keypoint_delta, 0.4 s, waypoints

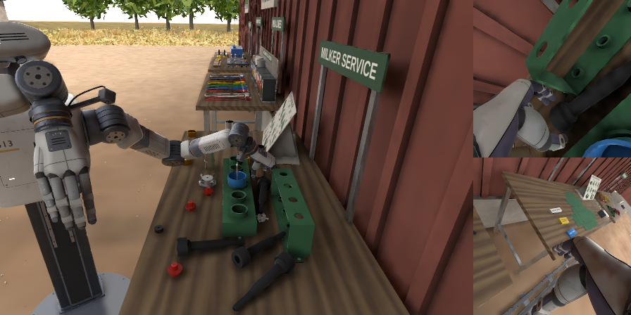R -278 312 455, 0 100 0, 53 0 -85, 96, tips 15 -12 123, 21 106 124, 4 106 125, -13 107 122, -28 104 102. L 121 588 1041, 3 98 22, -99 0 12, 63, tips 15 -8 125, 24 -86 126, 6 -86 126, -10 -40 66, -22 -39 60. Base. Camera 641, 1 43 90, 100 -1 0

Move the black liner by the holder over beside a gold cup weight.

L500520500496500501505500500t500500500i500501500m500500500r500500499l501500499 B500500500
